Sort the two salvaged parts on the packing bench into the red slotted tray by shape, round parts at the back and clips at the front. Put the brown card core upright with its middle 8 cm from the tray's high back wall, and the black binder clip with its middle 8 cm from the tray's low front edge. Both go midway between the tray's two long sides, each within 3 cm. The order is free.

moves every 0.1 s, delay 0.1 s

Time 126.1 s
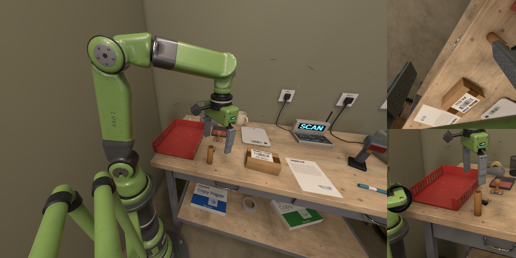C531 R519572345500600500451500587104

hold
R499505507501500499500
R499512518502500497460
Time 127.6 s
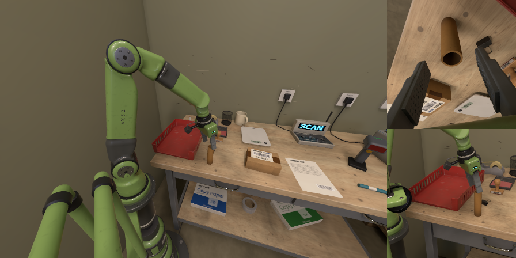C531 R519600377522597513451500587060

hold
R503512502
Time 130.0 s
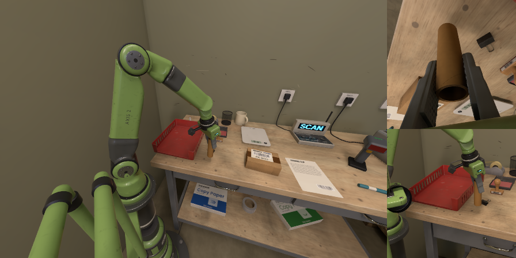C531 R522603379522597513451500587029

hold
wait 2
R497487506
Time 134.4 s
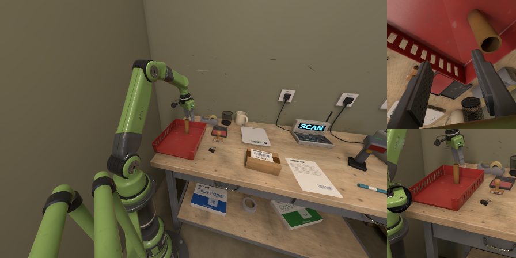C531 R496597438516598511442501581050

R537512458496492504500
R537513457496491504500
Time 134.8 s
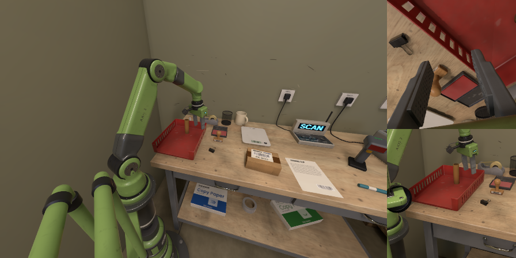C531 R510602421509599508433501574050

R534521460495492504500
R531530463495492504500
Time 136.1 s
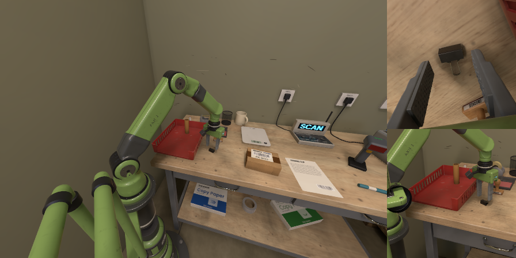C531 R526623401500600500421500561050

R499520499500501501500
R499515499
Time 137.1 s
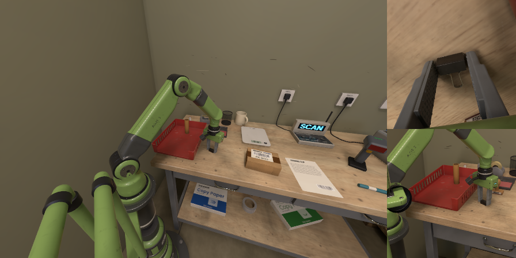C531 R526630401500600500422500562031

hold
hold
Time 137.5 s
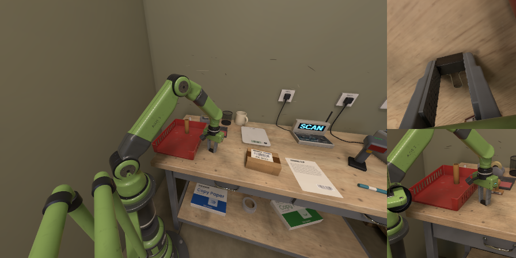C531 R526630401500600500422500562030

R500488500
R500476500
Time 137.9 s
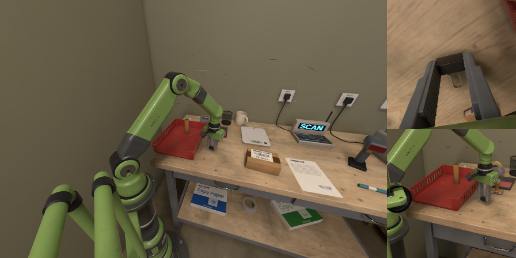C531 R526624401500600500422500562030

R500480500
hold
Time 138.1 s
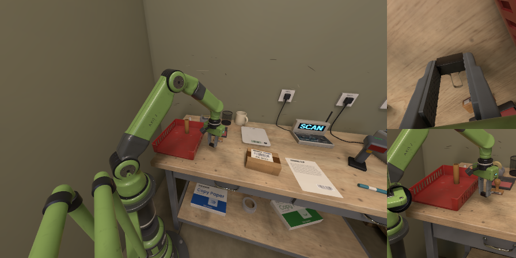C531 R526619401500600500422500562030

hold
hold
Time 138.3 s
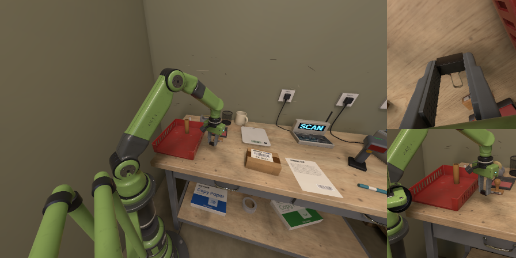C531 R526618401500600500422500562030

R493487501
R485475501
R469472503
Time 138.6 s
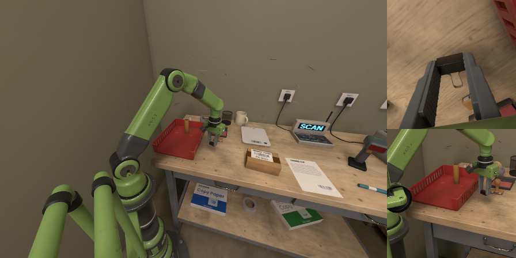C531 R525617401499600500422500562030

R456480504500500500500
R447489505
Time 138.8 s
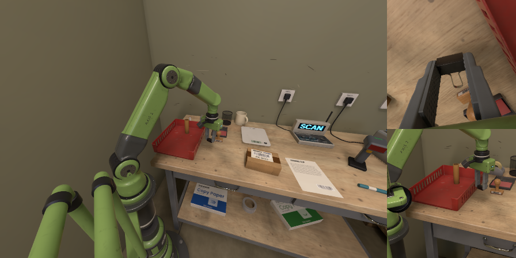C531 R520610402500600500422500562030

R444495505
R444500505
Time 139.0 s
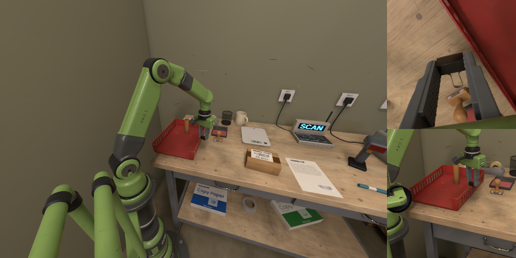C531 R510608403500600500422500562030

R443503506
R444508506
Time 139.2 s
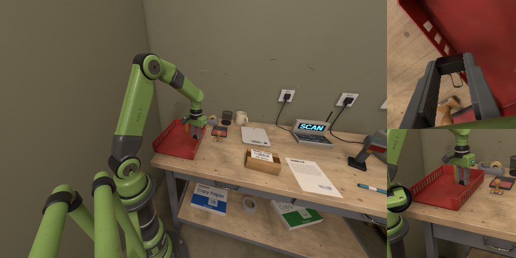C531 R499608404501600500422500562030

R447514505500501500500
R452525504
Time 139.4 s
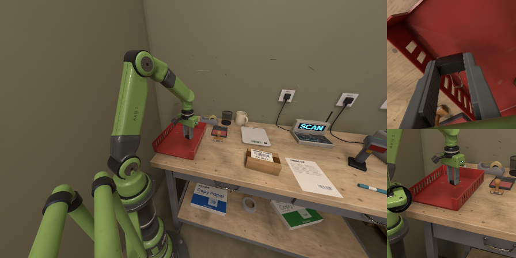C531 R488609405501600500422500562030

R460534504
R474538503
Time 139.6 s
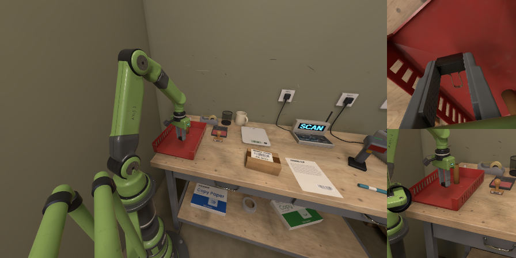C531 R477615406501600500422501563030

R486536502
R495529501
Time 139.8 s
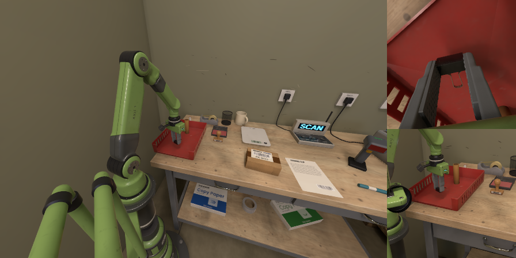C531 R473620407501600500422501563030

R499521500
R500511500
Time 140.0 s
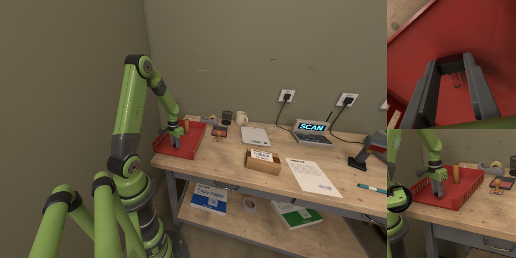C531 R471627407501600500422501563030

hold
hold
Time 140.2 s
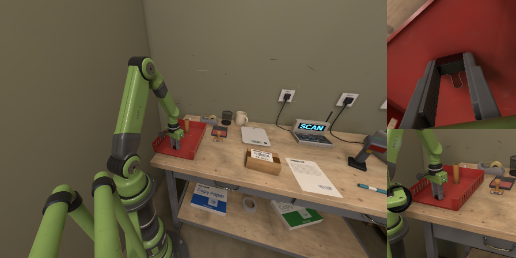C531 R471629407500600500422500563030

R500501500500500500516
hold
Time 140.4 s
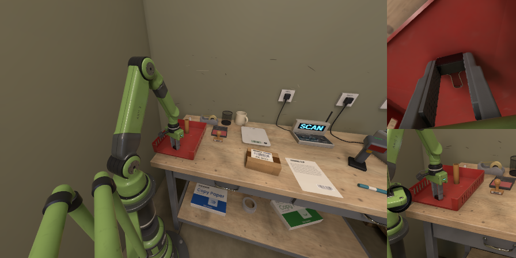C531 R471629407500600500422500563030

hold
hold
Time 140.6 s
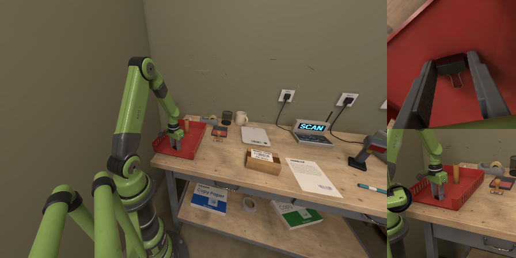C531 R471630407500600500422500563047

R500498500
R500485500
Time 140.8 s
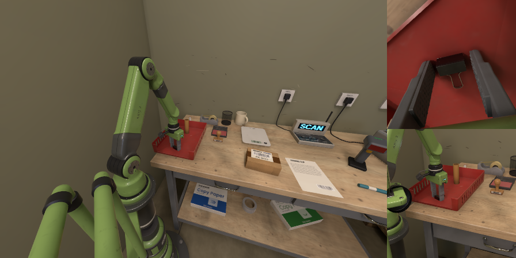C531 R471630407500600500422500563047

R500470500500500500540
R500457498500500500540
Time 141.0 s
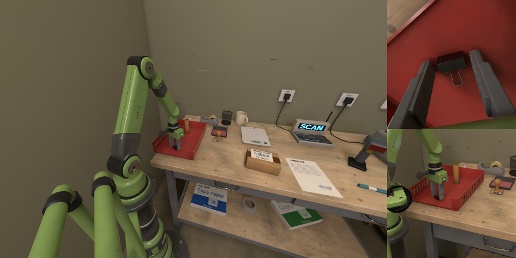C531 R471626407500600500422500563047

R499450495500500500540
R496448491500500500540
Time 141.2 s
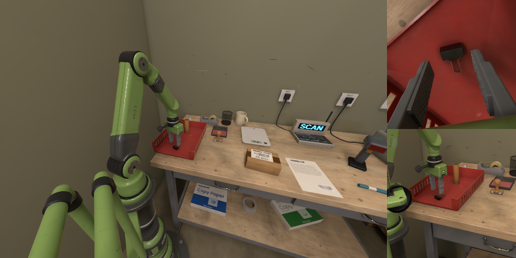C531 R471617406500600500422500563055

R494449487500500500540
R493455485499500500529
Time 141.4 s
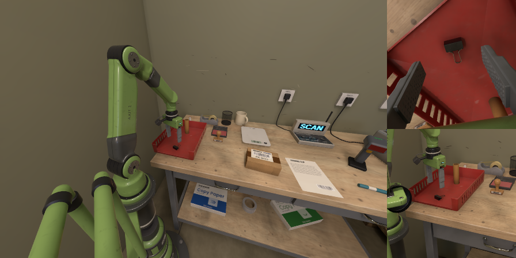C531 R470607405501600501422500563082

R494462486
R496477491
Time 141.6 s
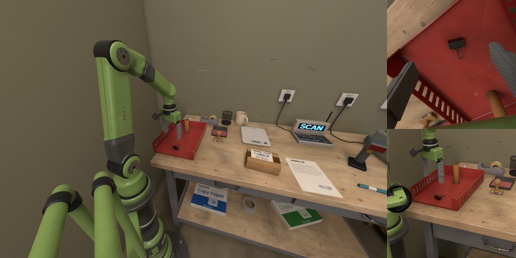C531 R469599402501600500422500563102

hold
hold
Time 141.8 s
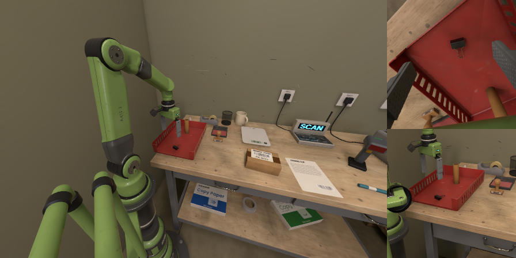C531 R468594400501600500422500563104

hold
hold
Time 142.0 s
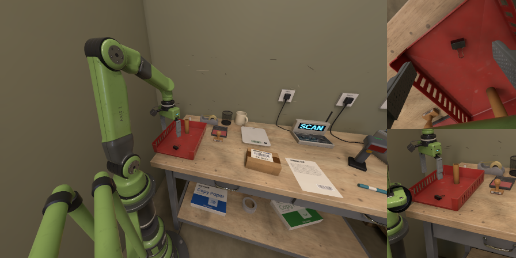C531 R468595400500600500422500563104

hold
hold
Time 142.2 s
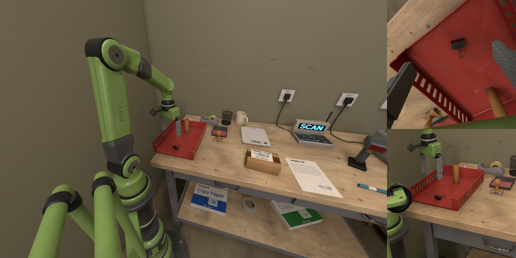C531 R468595400500600500422501563104

hold
hold
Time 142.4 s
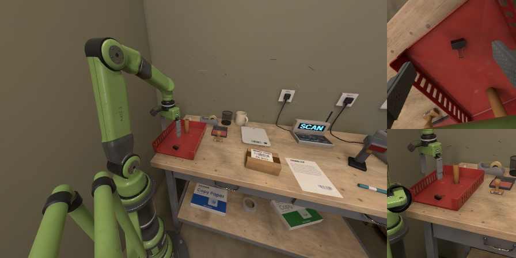C531 R468595400500600500422501563104

hold
hold
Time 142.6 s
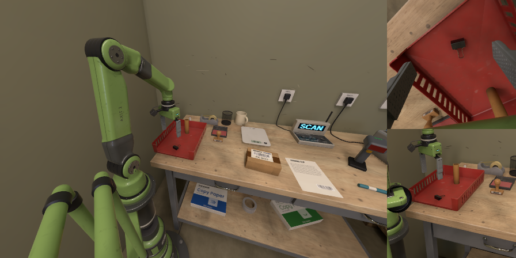C531 R468595400500600500422501563104

done
